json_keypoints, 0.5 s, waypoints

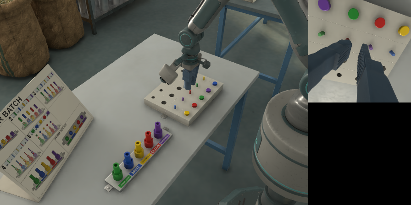R 498 -97 101, 0 1 -100, 25 97 1, 16. Base. Camera 220 849 929, 31 -66 -68, -92 -39 -4
{"arm": {"points": [498.0, -97.9, 220.9, 493.6, -114.4, 100.7, 502.7, -79.0, 101.0]}, "base": [0.0, 0.0, 0.000]}

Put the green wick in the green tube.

{"arm": {"points": [481.5, -180.3, 198.6, 477.3, -198.0, 78.6, 486.7, -162.8, 78.6]}, "base": [0.2, 0.1, 0.000]}
